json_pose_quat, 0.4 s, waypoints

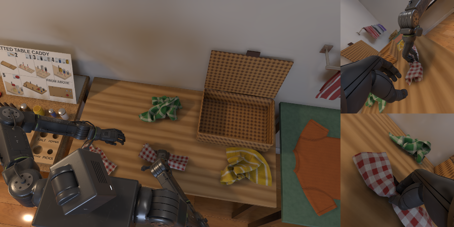R 380 -142 14, 0 0 -100, 100 5 0, 0, tips 16 32 104, 18 44 106, 3 40 104, -10 35 101, -23 40 92. L 396 64 132, 5 -30 -95, -16 94 -31, 27, tips 13 -20 104, 17 -59 105, 3 -59 105, -10 -59 102, -23 -61 92. Base. Camera -56 -247 1420, 45 6 -89, 14 -99 1
{"right": {"position": [0.380, -0.142, 0.014], "rotation": [0.002, -0.691, -0.723, 0.001], "gripper": 0.000, "thumb": [0.016, 0.032, 0.104], "index": [0.018, 0.044, 0.106], "middle": [0.003, 0.040, 0.104], "ring": [-0.010, 0.035, 0.101], "little": [-0.023, 0.040, 0.092]}, "left": {"position": [0.396, 0.064, 0.132], "rotation": [0.015, -0.085, 0.984, -0.154], "gripper": 0.027, "thumb": [0.013, -0.020, 0.104], "index": [0.017, -0.059, 0.105], "middle": [0.003, -0.059, 0.105], "ring": [-0.010, -0.059, 0.102], "little": [-0.023, -0.061, 0.092]}, "base": [0.000, 0.000, 0.000]}

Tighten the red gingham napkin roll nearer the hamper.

{"right": {"position": [0.376, -0.142, 0.026], "rotation": [0.011, -0.691, -0.723, 0.012], "thumb": [0.017, 0.066, 0.085], "index": [0.015, 0.022, 0.095], "middle": [0.004, 0.033, 0.100], "ring": [-0.010, 0.034, 0.100]}, "left": {"thumb": [0.013, -0.019, 0.105], "index": [0.018, -0.060, 0.105], "little": [-0.023, -0.060, 0.092]}}
